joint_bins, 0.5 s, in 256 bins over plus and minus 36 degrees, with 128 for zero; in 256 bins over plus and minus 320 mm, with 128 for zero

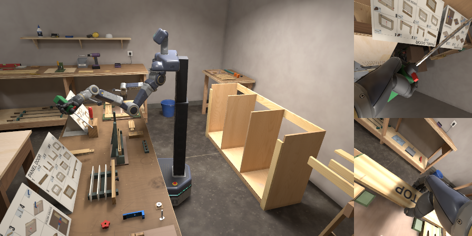R joints 61 38 -67 66 -2 -75 81, 501 -483 44, 2 0 -100, 24 -97 1, 58, tips 15 9 124, 21 82 125, 4 82 126, -13 82 122, -28 78 109. L joints 38 55 -5 66 -30 -50 -125, 572 700 457, 25 90 36, -50 -20 84, 0, tips 17 -36 120, 21 -50 123, 5 -43 120, -11 -45 120, -28 -57 109. Torso joints 664. Base. Camera 14 1811 924, -5 -91 -42, -100 4 3

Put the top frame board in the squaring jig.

126 126 128 125 125 131 131 115 128 128 128 128 128 128 128 128 128 128 128 128 128 128 128 128 128 128 128 128 128 128 0 128 128 128 128 128 128 128 128 128 128 128 128 128 128 128 128 128 128 128
